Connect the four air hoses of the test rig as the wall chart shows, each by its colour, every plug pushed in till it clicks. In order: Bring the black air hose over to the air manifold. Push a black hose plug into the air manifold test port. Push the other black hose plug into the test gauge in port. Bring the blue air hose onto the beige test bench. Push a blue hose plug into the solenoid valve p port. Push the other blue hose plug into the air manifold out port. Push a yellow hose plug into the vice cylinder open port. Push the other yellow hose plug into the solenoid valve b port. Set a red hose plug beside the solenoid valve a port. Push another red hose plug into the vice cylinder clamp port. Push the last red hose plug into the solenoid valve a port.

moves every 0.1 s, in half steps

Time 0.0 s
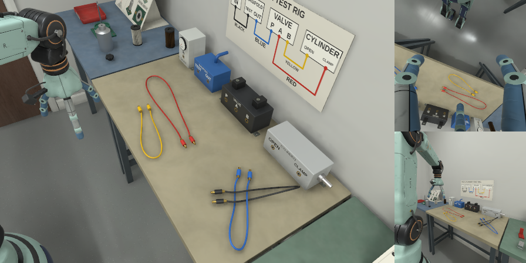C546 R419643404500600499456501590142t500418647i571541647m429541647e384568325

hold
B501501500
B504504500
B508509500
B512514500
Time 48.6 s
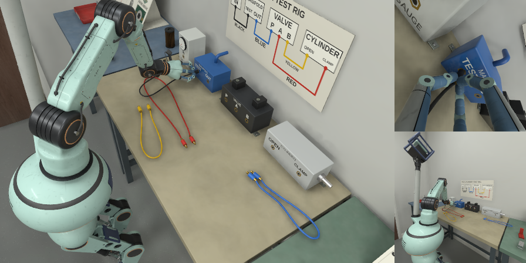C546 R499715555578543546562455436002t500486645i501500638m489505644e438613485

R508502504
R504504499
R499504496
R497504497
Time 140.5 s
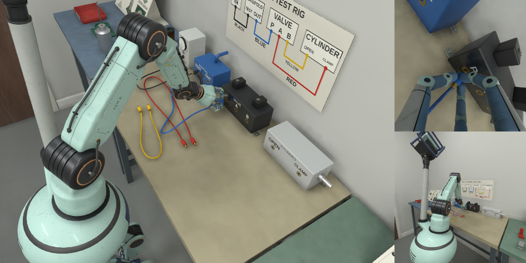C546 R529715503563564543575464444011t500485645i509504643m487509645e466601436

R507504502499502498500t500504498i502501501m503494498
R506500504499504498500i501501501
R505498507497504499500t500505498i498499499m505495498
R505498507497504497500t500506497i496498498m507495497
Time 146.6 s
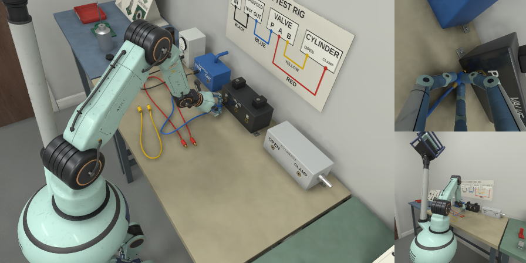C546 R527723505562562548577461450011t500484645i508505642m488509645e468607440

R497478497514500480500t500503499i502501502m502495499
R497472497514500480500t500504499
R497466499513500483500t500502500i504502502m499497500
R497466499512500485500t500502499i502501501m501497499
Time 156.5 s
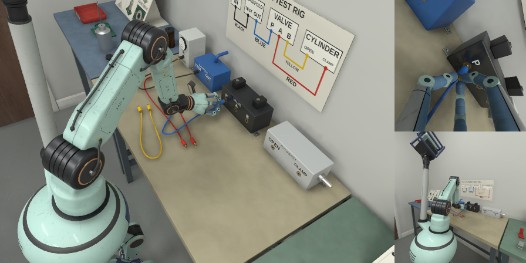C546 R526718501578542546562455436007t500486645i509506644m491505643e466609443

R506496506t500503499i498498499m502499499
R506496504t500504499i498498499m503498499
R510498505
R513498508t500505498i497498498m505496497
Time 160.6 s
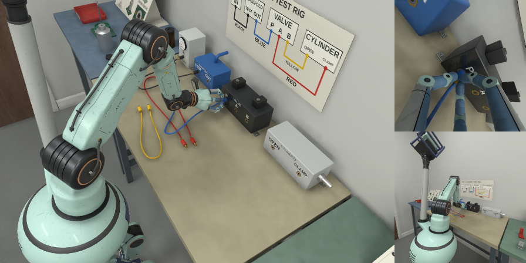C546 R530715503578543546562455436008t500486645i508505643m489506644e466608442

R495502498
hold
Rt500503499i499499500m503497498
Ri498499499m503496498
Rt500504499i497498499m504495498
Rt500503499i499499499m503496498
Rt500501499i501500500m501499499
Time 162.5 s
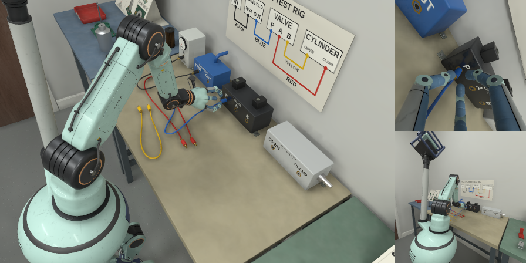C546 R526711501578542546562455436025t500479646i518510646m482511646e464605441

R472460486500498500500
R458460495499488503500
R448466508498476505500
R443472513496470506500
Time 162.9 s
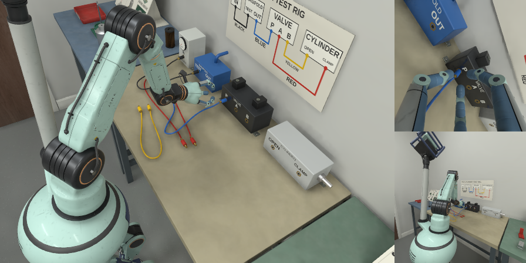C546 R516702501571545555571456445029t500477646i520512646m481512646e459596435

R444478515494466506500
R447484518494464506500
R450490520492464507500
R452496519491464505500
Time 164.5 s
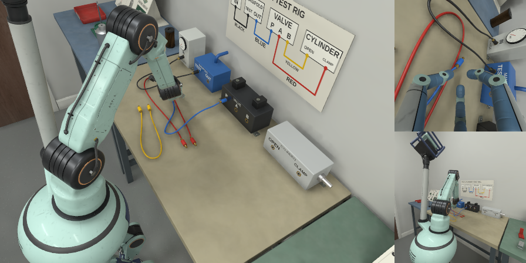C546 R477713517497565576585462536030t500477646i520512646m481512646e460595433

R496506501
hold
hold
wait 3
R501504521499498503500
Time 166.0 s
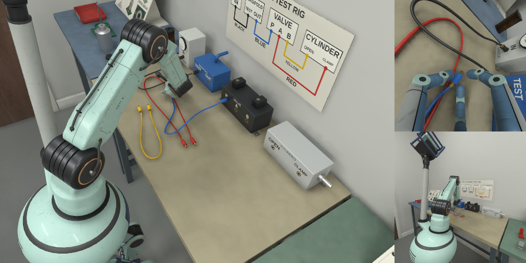C546 R476722532481565574588478542030t500477646i520512646m481512646e466608443

R500516500t500504500i497498500m503498500
R500512500t500502499i497498499m502498499
R500510500t500505498i493496497m504495498
R500508500t500507497i490494496m506493497
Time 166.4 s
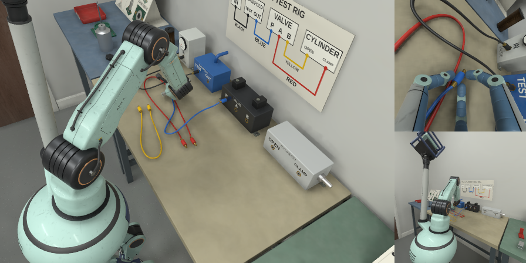C546 R476724531481565574588478542021t500480645i517510645m487511644e466610443

R498508501t500507498i491495496m505493497
R498506501
Rt500505498m502495498
Rt500505498
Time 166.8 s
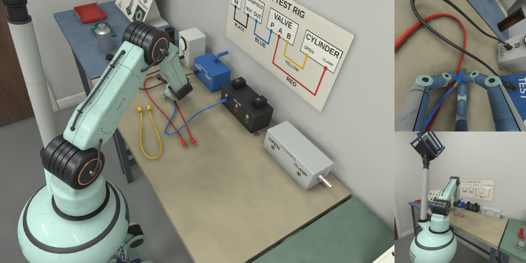C546 R476725531481565574588478542012t500483645i511506643m491510643e466610444

Ri496498499m503494499
hold
R500500500503500501500
R500496500505500502500t500506498i496498498
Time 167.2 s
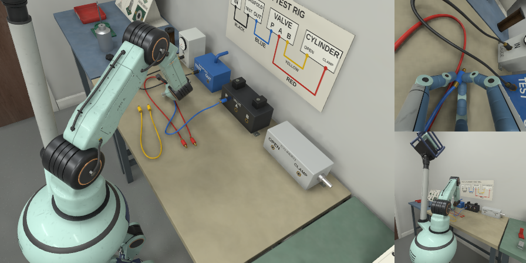C546 R476725531481564575588478541011t500483645i510506643m491510644e467610444

R500490500514500504500m503493497
R501484497521500505500t500504499i499499500m501496499
R502476495523500507500
R502470495525500506500
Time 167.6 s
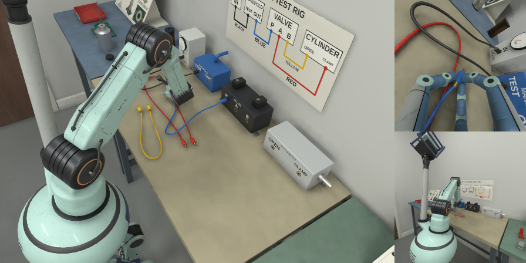C546 R476721531479553582589476538011t500483645i509506643m490509645e469611443

R501468497523500505500t500505499
R501468497518500504500t500505498i499499499m503495498
R499480498
R500492500
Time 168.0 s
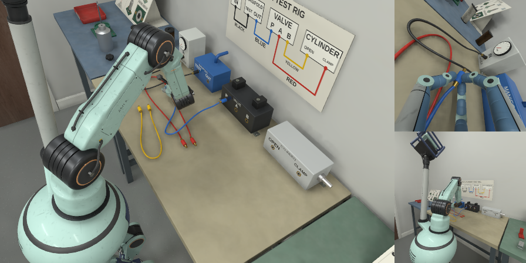C546 R476714531478541588590474535011t500484646i509506643m490509645e470611441

hold
hold
R499498504500506500500t500506498i498499499m504494497
R501496508500514500500i498498499
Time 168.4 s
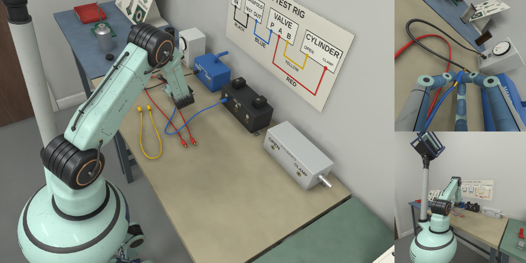C546 R476714531479541589591474533011t500484646i509506643m490509645e470610441

R499494511500522500500
R500492513500528500500m505494497
R501492516500532500500
R503492516499534498500t500507497i496498499m506493496
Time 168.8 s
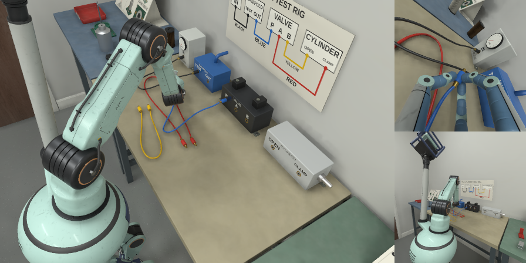C546 R477712534497541591595474515011t500484646i509505643m490510645e464608443

R505492515499534498500t500508496i495497498m507492495
R507494514497536499500t500509496i494497497m508492495
R511496513495536498500
R515498512494536496500
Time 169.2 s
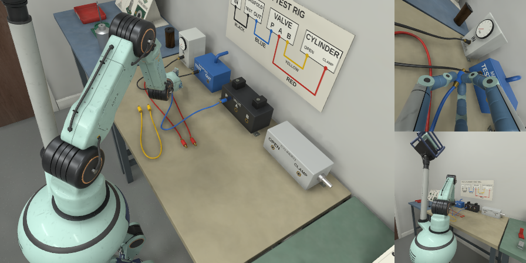C546 R480711537521543588596472491010t500484646i508505643m490510645e457605446

R520500508494536496500
R524502502492536496500
R529502498490534497500
R535504498488534496500
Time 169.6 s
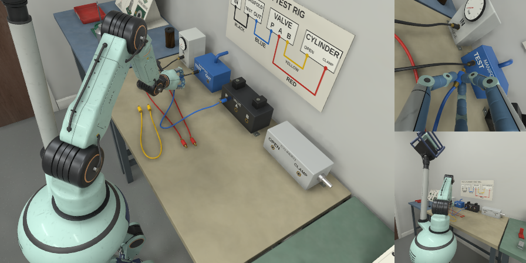C546 R486711538544547577589468468010t500485646i508505643m490510645e451605449

R540506494486534496500
R544508493487534498500
R546508492487534498500
R546510492485532501500
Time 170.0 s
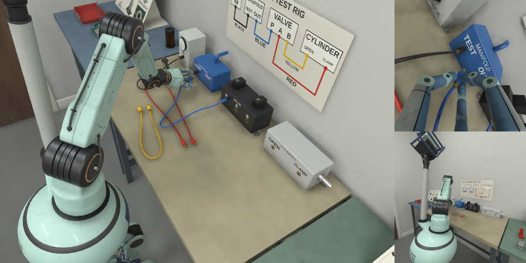C546 R496713536562552559579462451010t500485646i508505643m490510645e449608451

R544510491485530501500
R538510493487526500500
R530508494492520501500m508491494
R522506497494514502500t500507497i497498498m506492495
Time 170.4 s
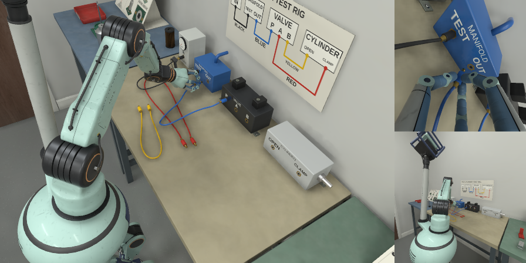C546 R504716534571557541569458441010t500485646i508505643m490510645e449612454

R512502498496508501500t500505498i498500500m504493497
hold
R502500499500502500500
Ri498499499
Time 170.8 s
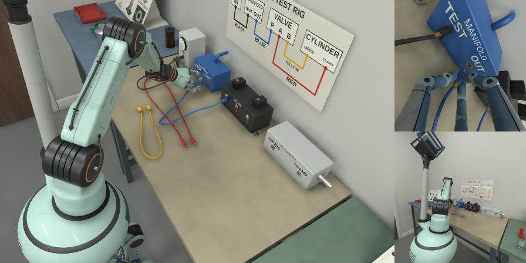C546 R506716533572558538567457439010t500484646i508506644m490510645e449613454

hold
hold
hold
R506498504501504497500
R511496507501508496500
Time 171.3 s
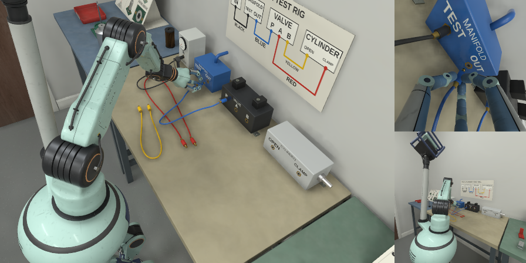C546 R507716534573558537565457438010t500484646i508506644m489510645e449613455

R511496509502510495500
R511496509502510495500
R506500504501506497500
hold
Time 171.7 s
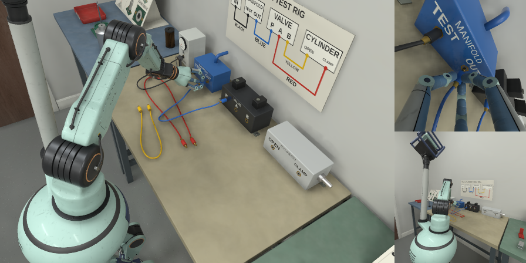C546 R509715535577555533560456433010t500484646i508506644m489510645e449616457

R500498500
hold
hold
hold
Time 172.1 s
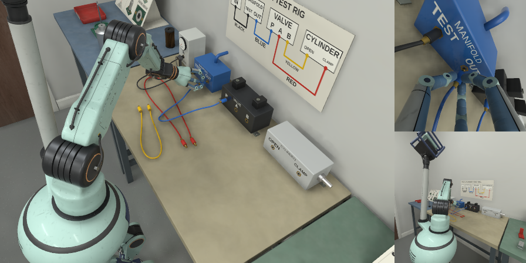C546 R509715535577555533560456433010t500484646i508506644m489510645e449616457

hold
hold
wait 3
Ri499499499m506493496
hold
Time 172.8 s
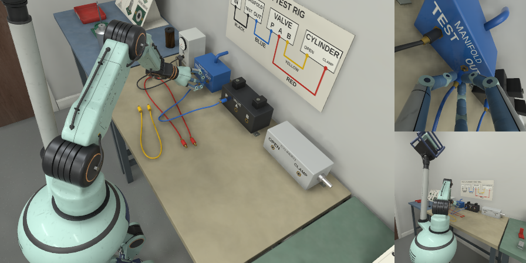C546 R509715535577555533560456433010t500484646i508506644m490510645e449616457

hold
hold
R503500501
R505502502
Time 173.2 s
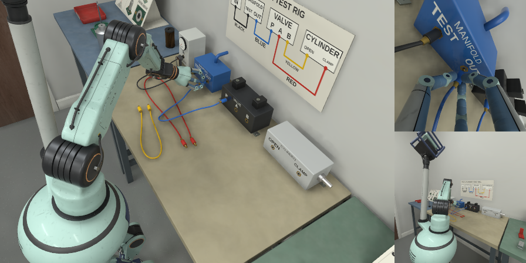C546 R509715535577555533560456433010t500484646i508506643m490510645e449616457

R504502501
R504502501
R504502501
R504502501
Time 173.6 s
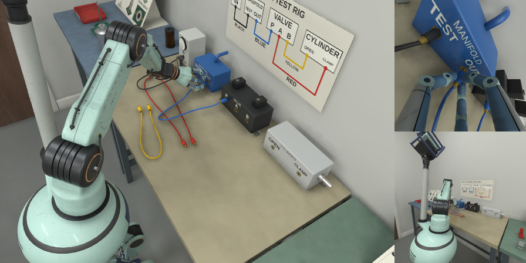C546 R510716535577555533560456433011t500484646i509506643m490510645e450617457

R504502501501500497500
R507500502
R508500504t499507497i498499499m507492495
R508500506t499508496i496498498m508492494
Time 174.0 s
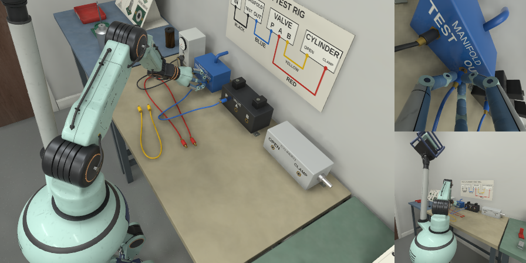C546 R511715536577554533560456433010t500484646i508506643m490509645e450617457

R508500506t499509496i495498498m510491493
R510500503t499509496
R507500502t499508496m509491494
Rt499508496i496498498
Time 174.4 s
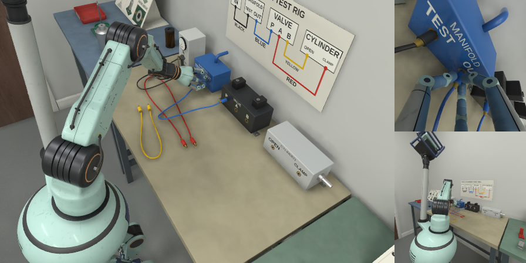C546 R512715536577554533560456433009t500485645i508505643m490509645e450618457

R505502502
hold
Rt499506498i497499499m507493496
Rt500502499i499499500m502498499
Rt500499500i501501500m499501500
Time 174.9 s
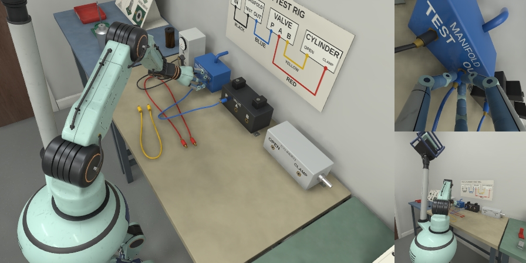C546 R512715536577554533559456433010t500484646i507505643m490510645e450618457

Rt500498500i502501500m498501500
hold
hold
hold
R497500499501498497500
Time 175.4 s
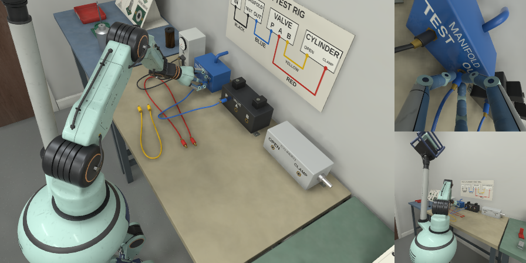C546 R512715536577554533559456433014t500482646i509506643m488511645e450618457

R497500497503496497500
R491504493506492494500
R486506490507490489500t500501500
R483510489508488487500
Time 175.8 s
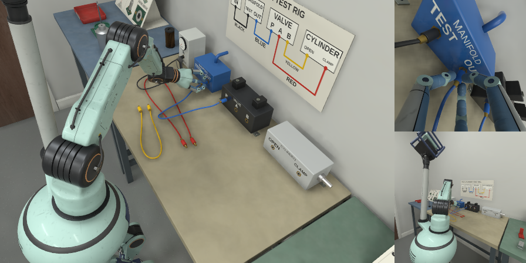C546 R510716535578549539561455434014t500482646i509506643m488511645e450617457

R483512489509488489500
R489510493506492494500t500499500i503501501m499500500
R497504497t500499500i502501501
hold
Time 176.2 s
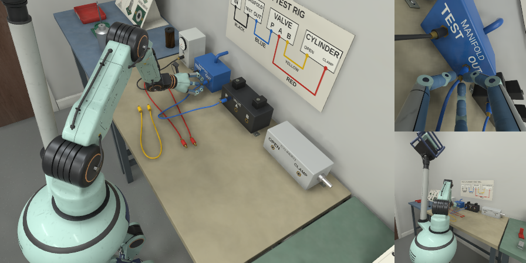C546 R508717534578542546562455436016t500482646i512508644m487511645e450618457

Rt500500501i505502503m497499502
Rt500503499i500499500m501496499
Rt500504498i497498499m504495498
Rt500506498i494496497m507495497
Rt500503499i496497498m504497498
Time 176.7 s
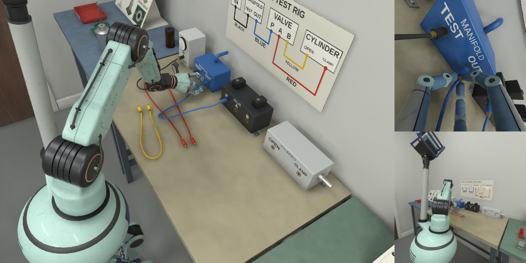C546 R508717534578542546562455436013t500485645i513507645m488507644e450618457

Ri497498499m502499499
Rt500501500i497498499
R503500501
R505500502
R508498504i497498499m502499500
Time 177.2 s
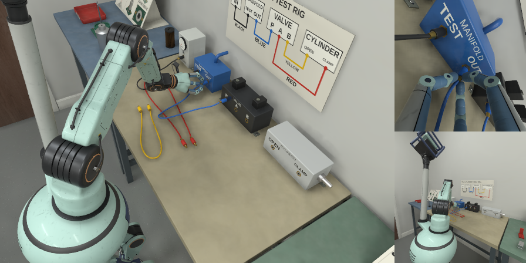C546 R508717534578542546562455436009t500486645i511506644m490506644e450618457

R508496506t500502499
R509496507i497498499m503498499
R511496507t500504499i497498499m504497498
R513496506t500505498i496498498m506496497
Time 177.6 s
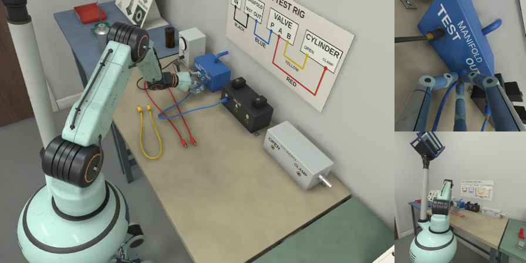C546 R510716535578543546562455436007t500486645i508505643m490506644e451618457

R515496507t500504499i497498499m505497498
R518500509t500502499i499500500m503499499
R518502511
R518502511
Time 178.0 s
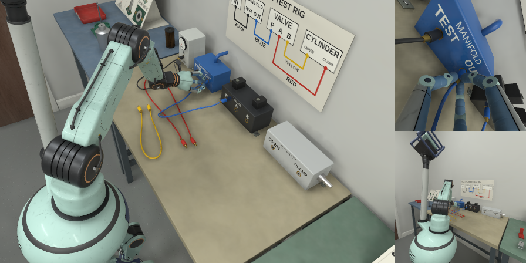C546 R511716535578543546563455436007t500486645i508505643m489506644e452619457

R516502509
R516500509
hold
R510500505501500497500
R504500501
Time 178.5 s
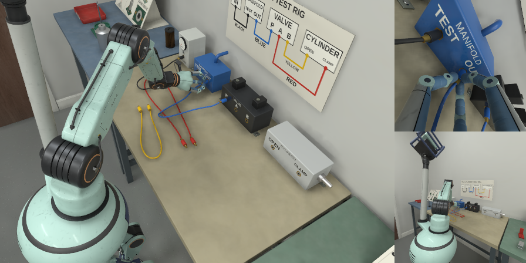C546 R511716536578543546562455436008t500486645i509505644m489506644e452619457

R499500498
R497500497
R497500497
Rt500504499i497498499m504497498
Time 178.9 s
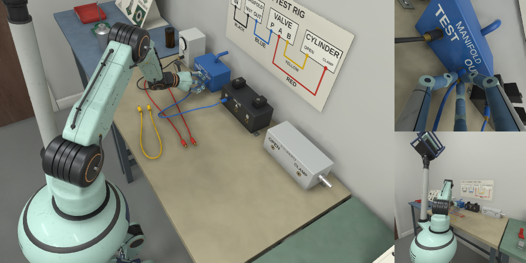C546 R510716535578542546562455436008t500486645i509506644m490506645e451618457

Rt500505498i496497498m505496497
Rt500506498i495497498m506496497
Rt500506497i495496497m506495496
Rt500503498i498498498m503497498
R497500499t500498500i504502501m497501501
Rt500494501i509505502m492503502
Rt500494501i509505503m491504502
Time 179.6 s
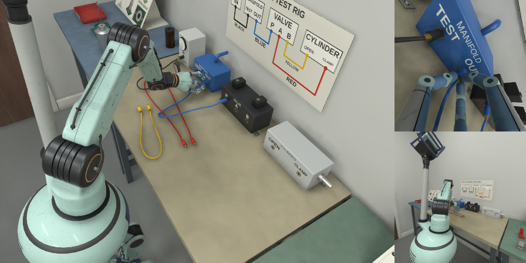C546 R510716535578542546562455436012t500484645i511507645m489507645e451618457

Rt500495501
Rt500498501i503501501m497502501
hold
hold
R497498499
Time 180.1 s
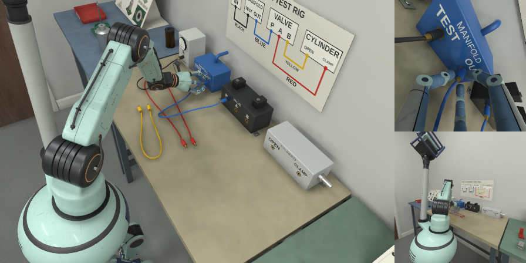C546 R510716535578542546562455436024t500480647i517510647m482510647e451618457

R494494496
R489484493
R485474493t500498500i502502500m498501500
R478464486
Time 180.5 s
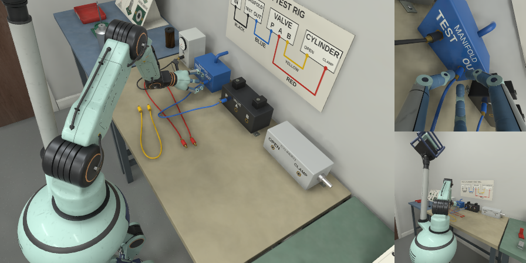C546 R508713534578542546562455436025t500479647i518510647m482511647e450615456

R472458480500498500500
R464460470499488503500
R457464460496476506500
R454472452496470506500
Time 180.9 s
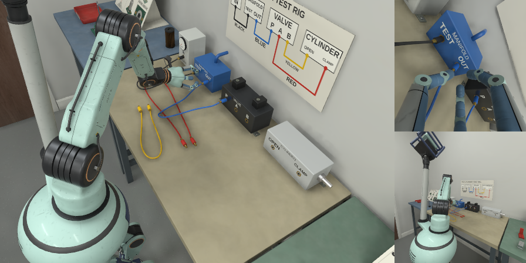C546 R500704527573544553569455443029t500478647i519512647m480511647e447603448

R453476449496466506500
R453484449494464506500
R453490451493462505500
R453494451493462505500
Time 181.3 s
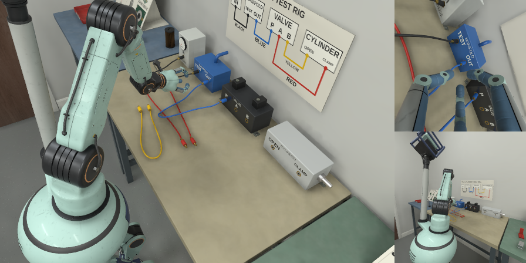C546 R488700517555549568583456465029t500478647i519512647m480511647e448591436

R456496452491464505500
R456500454491464505500
R456506454493462505500
R459510455492462503500
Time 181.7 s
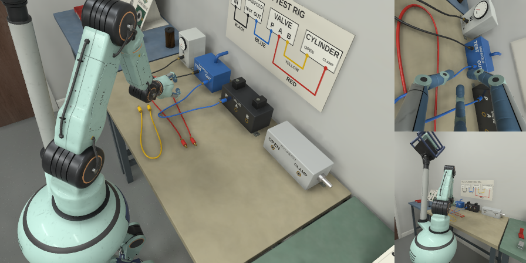C546 R477700506533554577590458491029t500478647i519512647m480511647e449585426

R459512455491464503500
R458514457491464503500
R458520457492462503500
R460524457492462501500
